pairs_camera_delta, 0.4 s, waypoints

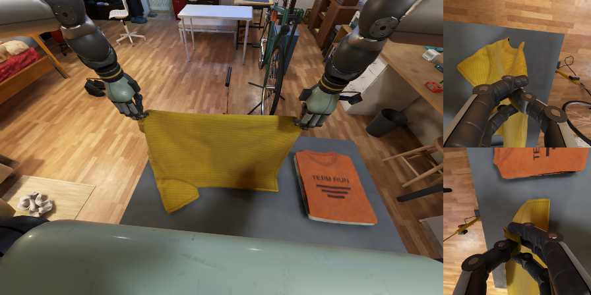R 277 -86 514, 1 48 88, -8 88 -47, 0, tips 0 -7 143, 23 -3 143, 0 11 148, -23 -6 144. L -292 -126 538, 1 48 88, 10 -88 47, 0, tips 0 2 144, 23 6 142, 0 -15 149, -23 0 145. Base. Head 5 55. Camera 734, 0 -57 -82

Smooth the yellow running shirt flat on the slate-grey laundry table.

R: position x=+5 y=-9 z=+47 rotation rx=-0.6 ry=+0.0 rz=+0.1 thumb thumb_x=+0 thumb_y=+14 thumb_z=-9 index index_x=+0 index_y=-1 index_z=-1 middle middle_x=+0 middle_y=-13 middle_z=-5 ring ring_x=+0 ring_y=-3 ring_z=-3 | L: position x=+6 y=-12 z=+46 rotation rx=-0.1 ry=+0.0 rz=-0.1 thumb thumb_x=+0 thumb_y=-16 thumb_z=-10 index index_x=+0 index_y=+0 index_z=+0 middle middle_x=+0 middle_y=+18 middle_z=-7 ring ring_x=+0 ring_y=+6 ring_z=-3 | base forward=+0 left=+0 turn_left=+0.0 | head pan=+0.0 tilt=-0.2
